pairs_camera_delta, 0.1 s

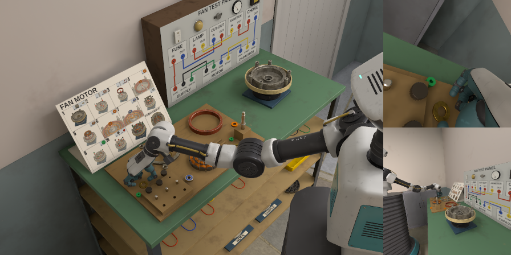R -180 203 1397, 4 74 67, -92 29 -27, 27, tips 16 18 107, 16 76 108, 6 43 74, -10 40 66, -21 39 60. Base. Camera 1098, -4 -74 -67

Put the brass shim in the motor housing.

position x=+0 y=+8 z=+7 rotation rx=-0.1 ry=+0.0 rz=-0.1 grip=+1 thumb thumb_x=+0 thumb_y=+0 thumb_z=+0 index index_x=+0 index_y=+1 index_z=+0 middle middle_x=+0 middle_y=+0 middle_z=+0 ring ring_x=+0 ring_y=+0 ring_z=+0 little little_x=+0 little_y=+0 little_z=+0 | base forward=+0 left=+0 turn_left=+0.0
